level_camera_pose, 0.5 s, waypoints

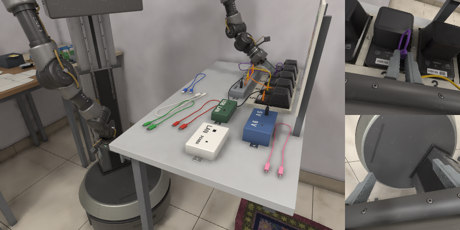R -334 733 912, -4 98 20, -94 -11 32, 110. L 495 387 1131, 69 62 -38, -49 0 -87, 11. Base. Camera 1239, -2 48 87, 100 4 0
R416683478496598520406489532110 L624597533569562462451500413011 B500500500

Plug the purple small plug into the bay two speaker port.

R417683478495598520406489532110 L624600533568562462451500413000
